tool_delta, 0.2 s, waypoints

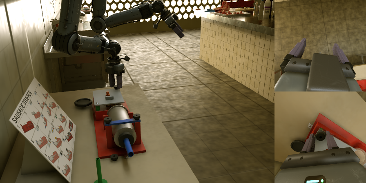R -135 522 1424, 0 100 0, 80 0 -60, 40. L 247 296 1668, 64 77 2, -9 10 -99, 94. Base. Camera 643, -1 37 93, 100 4 0

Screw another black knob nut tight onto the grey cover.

R500501501500500499500 L500500500 B500500500
